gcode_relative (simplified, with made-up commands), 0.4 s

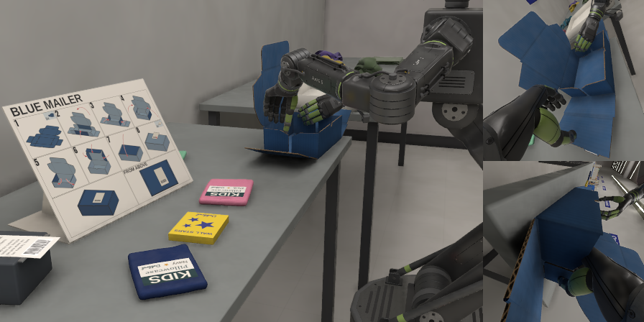R 466 -140 50, 87 -7 -49, 9 100 1, 0, tips 14 43 122, 21 55 121, 4 56 118, -12 73 122, -28 75 109. L 443 237 129, 15 -8 -99, -48 87 -14, 57, tips 15 -11 125, 21 -83 125, 4 -83 125, -12 -83 122, -27 -86 109. Base. Camera 55 1624 466, 33 -90 -30, -94 -34 -1

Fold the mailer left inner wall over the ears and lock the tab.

T2 G91 G1 X20.8 Y44.7 Z3.2 A0.5 B-8.2 C-14.2 S56.2
